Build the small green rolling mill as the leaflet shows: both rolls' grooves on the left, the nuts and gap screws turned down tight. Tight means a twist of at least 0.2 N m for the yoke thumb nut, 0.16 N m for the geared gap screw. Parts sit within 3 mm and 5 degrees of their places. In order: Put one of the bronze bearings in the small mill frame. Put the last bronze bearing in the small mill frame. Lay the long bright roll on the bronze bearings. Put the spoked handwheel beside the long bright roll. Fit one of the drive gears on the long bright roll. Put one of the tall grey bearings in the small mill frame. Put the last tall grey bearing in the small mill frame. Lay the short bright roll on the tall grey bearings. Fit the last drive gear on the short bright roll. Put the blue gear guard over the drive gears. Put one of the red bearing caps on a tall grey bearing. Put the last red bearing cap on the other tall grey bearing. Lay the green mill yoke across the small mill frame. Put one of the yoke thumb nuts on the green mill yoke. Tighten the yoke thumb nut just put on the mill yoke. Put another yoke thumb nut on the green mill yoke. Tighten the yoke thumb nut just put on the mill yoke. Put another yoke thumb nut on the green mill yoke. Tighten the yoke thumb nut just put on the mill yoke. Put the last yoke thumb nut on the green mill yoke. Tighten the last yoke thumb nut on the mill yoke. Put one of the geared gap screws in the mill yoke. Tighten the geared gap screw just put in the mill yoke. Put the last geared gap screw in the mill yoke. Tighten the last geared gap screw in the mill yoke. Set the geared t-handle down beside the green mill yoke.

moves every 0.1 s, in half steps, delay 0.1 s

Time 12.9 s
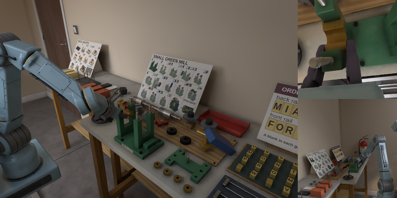C526 R475607423554563555570502429031e379532411

R499510498
R499510498
R497510500
R497510500
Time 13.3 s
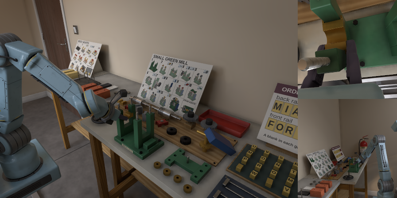C526 R475609423554563555570502429031e380532411

R499510498
R499510498
R497510500
R497510500
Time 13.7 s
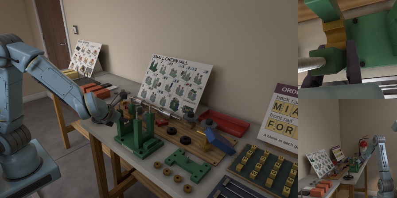C526 R475611423554563555570502429031e381533411

R496510501
R496510501
R496510501
R496510501
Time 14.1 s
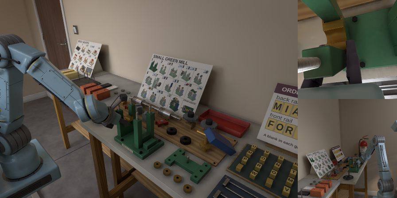C526 R474614423554563555570502429031e382533410

R496510501
R497512500
R497512500
R497512500
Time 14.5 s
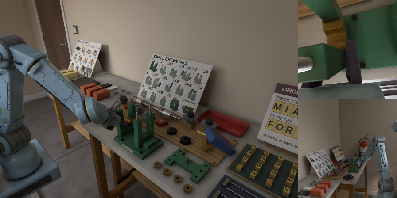C526 R474616423554563555570502429031e383534410

R497510500
R496510498
R496508498
hold
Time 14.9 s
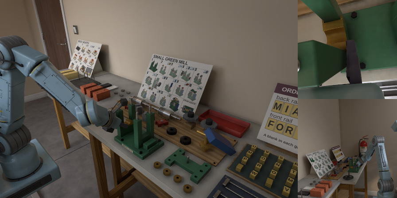C526 R474618423554563555570502429031e384534409

R497500500
hold
hold
hold
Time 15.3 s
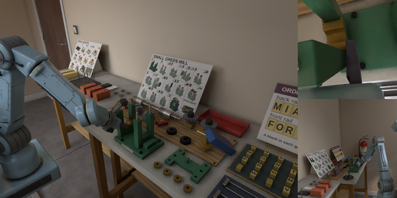C526 R474618423554563555570502429031e384534409

hold
hold
R500498500
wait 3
R500500500500500500510
R500500500500500500508
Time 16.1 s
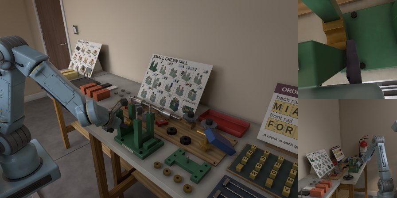C526 R474618423554564555570502429031e384534409

hold
hold
hold
R499500496
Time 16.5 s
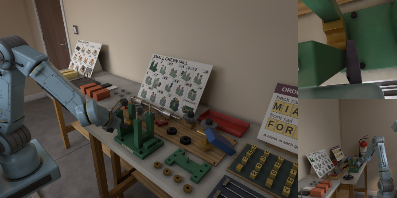C526 R475618423554564555570502429039e384534409

R495492491
R485470481
R476452476
R472448471
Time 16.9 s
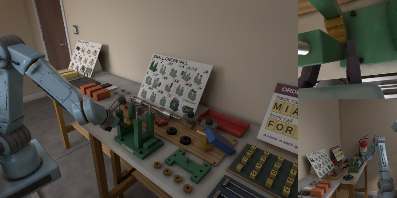C526 R471612419554563555570502429039e379532410

R473448470
R473448473
R478438479496498498500
R488410494488490492500
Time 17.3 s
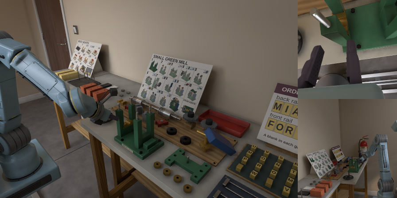C526 R466600413554564555571501429039e370529412

R494404512477482485500
R495432529467478478500
R497466538460472473506
R496484539456468471500
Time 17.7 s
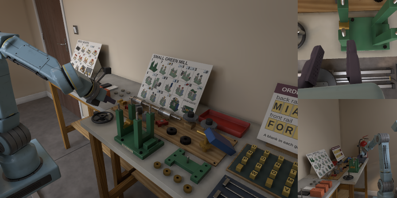C526 R465584419556567549580474445040e361528417

R495494535455468472500
R496496539454466475500
R495498542453464476500
R494500543453464476500
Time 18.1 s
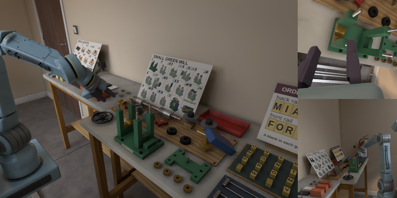C526 R464583427558571539581444482045e355527420

R492500547453464479500
R493502549454464481500
R495502548452464482500
R493500546452464485500
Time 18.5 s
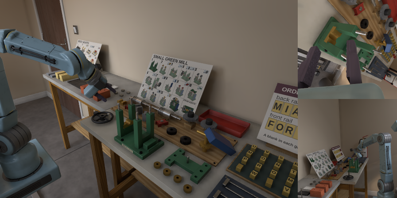C526 R462584438559575529570434526045e352527422

R493500546452462485500
R493500546453462486500
R493500546452462488500
R493500546453462489500
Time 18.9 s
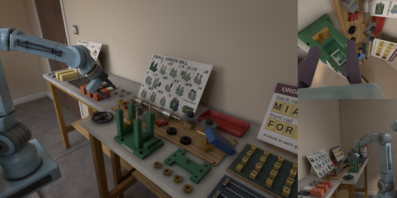C526 R461584448560577519549445568045e351527424

R493502546453462492500
R493502546451460493500
R493500546452460495500
R493500546453462496500
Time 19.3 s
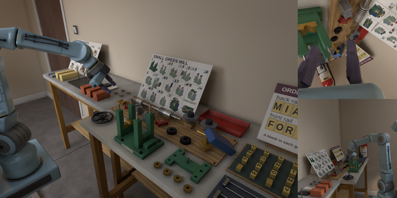C526 R460584458560579509521473594045e353527425

R493502546452460498500
R493502546453460499500
R495504545452460500500
R494508543451460503500
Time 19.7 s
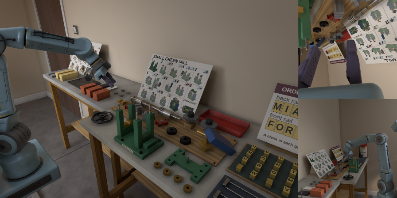C526 R458584468560580498491510599045e359528426

R493512542453460505500
R494514541453458505500
R496516539454458506500
R494520538453460509500e547510514
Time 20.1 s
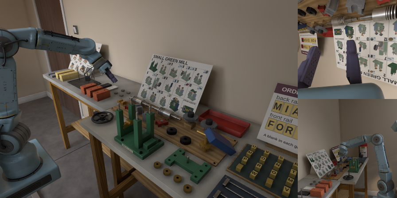C526 R457587478559580488460542581045e368529429

R495524535453462509500
R496526534453460512500
R495530535453458515500
R497534531456460515500
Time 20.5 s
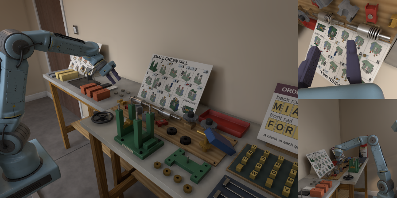C526 R456593485557579477435561545045e378532434

R497536531456460515500
R494538531455462518500
R495538529455462521500
R495536529455462521500
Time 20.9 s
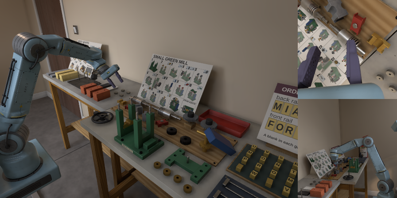C526 R455601492555577467419558502045e387537442

R495536529456462522500
R495536529458462524500
R497538531457462527500
R495536532457462527500
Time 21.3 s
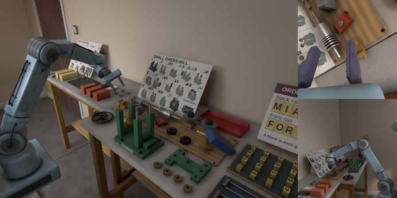C526 R454609499552574457416536460045e394543452

R495536529458464528500e528534544
R495536529460464530500
R497530525464470526500
R497516515481484515500
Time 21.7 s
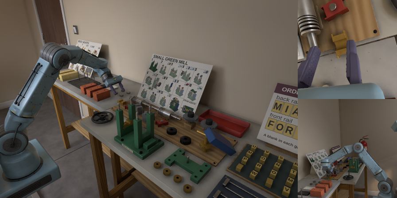C526 R453617505549570448425502433045e398550462

hold
R500500497500500500500
R500500500
hold
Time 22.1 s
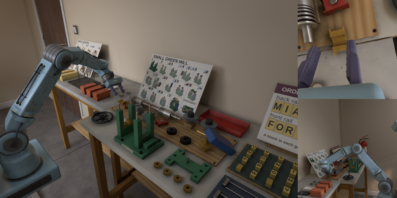C526 R453617506548570448427499432045e399550462

R500508500
R500528503500498500500
R501542504500496500500
R502544506
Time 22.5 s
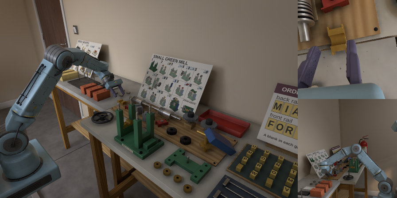C526 R453623506549570448428499431045e400552463

R502538506500498500500
R504532505
R504524505
hold
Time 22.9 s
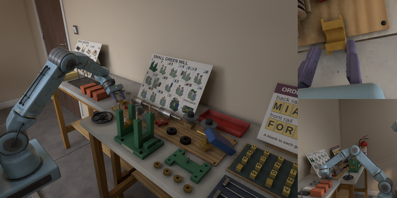C526 R453630507549570449428499430045e403555466

R500502500
R500500500500500500460
R500500500500500500460
R501500502500500500460
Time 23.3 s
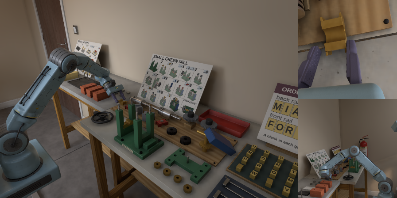C526 R453630507549570449428499430040e403555466

R500500500500500500465
R500500500
hold
hold
R500466500e496488488
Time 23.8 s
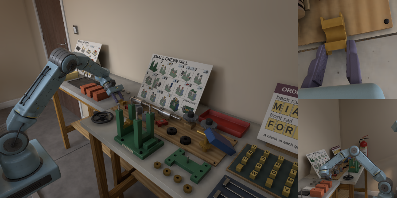C526 R453630507549570449428499430031e403555466

R500436497503502497500
R506432485520516487500
R511446476534530475500
R512450467542538472500
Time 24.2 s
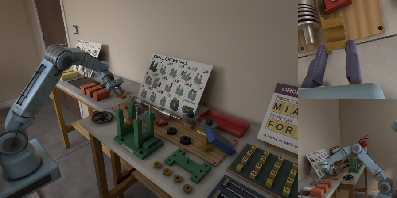C526 R455617504550572453421516440031e399549459

R512450467543538471500
R514452466542538472500
R512454467541538475500
R513450469545540477500e477474452
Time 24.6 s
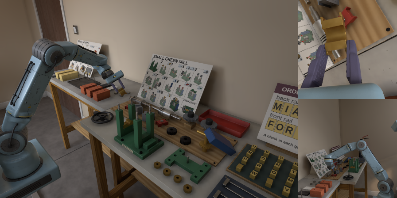C526 R458607497553575462415547475031e394541448

R513450469545540477500e477476452
R513452469545540479500
R511452468543542481500
R512450467545542482500
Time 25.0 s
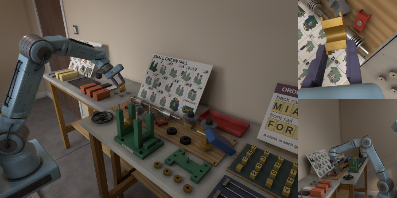C526 R460596490555578471424561521031e388536439

R513452469546540484500
R512452467544542485500
R514454466546542487500
R515458465545542489500
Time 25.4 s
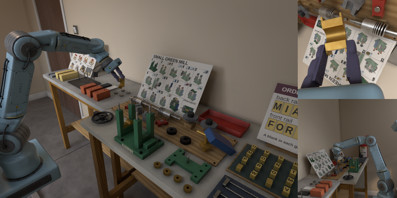C526 R464586483557580482445554564031e380532432

R514462463545542489500
R516468462547542491500
R515472458546542494500
R518478455547544495500
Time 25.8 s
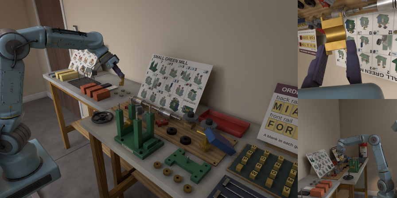C526 R467579474558581492474528592031e373530428

R518484452546542497500
R518490449547542498500
R520494448546542499500
R522496447545542502500
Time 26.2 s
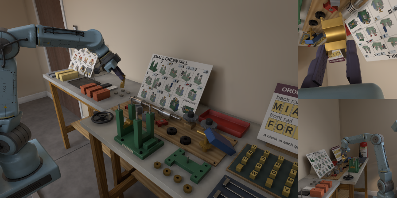C526 R471576463558581502507493600031e369529424

R520498445547544504500
R520498445547542504500
R520498445546542507500
R520500445547542508500
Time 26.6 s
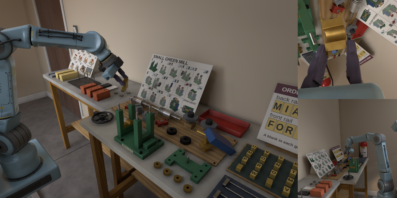C526 R476576451558581512539460583031e368529422

R520500445546542509500
R521498443547542511500
R520498445546542512500
R520498445545542515500e518506475
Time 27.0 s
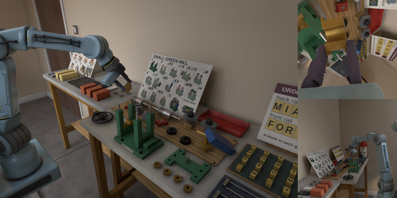C526 R480576440557580521562442552031e369529419

R522498447547540517500
R522498444547540517500
R520498448545540518500
R519500447545540521500
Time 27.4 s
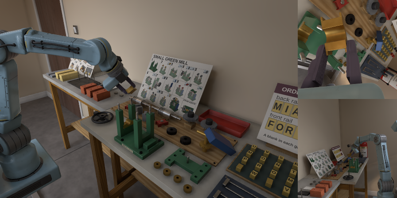C526 R485576427555577532581441502031e375531413

R521500443545538521500
R522498444546540522500
R519498447544540523500
R518502452543536525500
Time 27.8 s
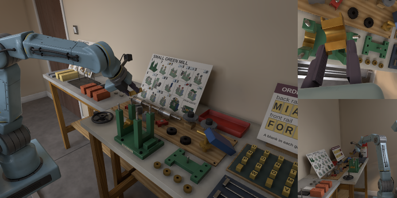C526 R489576415553574541583463459031e381533407

R518506455544536526500
R516514456540534527500
R516528459536530525500
R513566469523520515500e525518467
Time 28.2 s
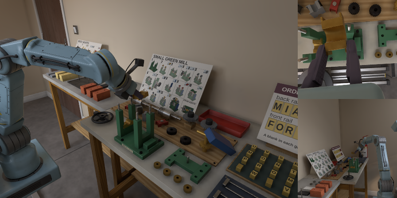C526 R493579405550571550573496432031e388537401

R511594481509508508500
R504564492503502503500
R499522498
hold
